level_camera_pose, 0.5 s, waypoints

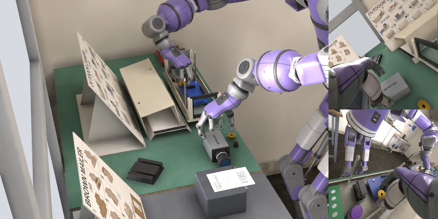R 7 922 1659, 1 100 -1, 77 -1 -64, 26, tips 15 26 124, 24 67 126, 7 68 125, -10 40 66. L 105 917 1323, 0 100 0, 97 0 23, 70, tips 15 -4 125, 24 -89 126, 7 -90 125, -10 -41 66. Base. Camera 959, -3 53 85, 100 6 0
R502730665501600499577499436026t500500500i500500500m500500500r500500500 L526729581500600500597500523070t500500500i500500500m500500500r500500500 B500500500

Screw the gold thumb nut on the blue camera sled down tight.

R502730665500600500580500440018t500502500i500491500m500495500r500501500
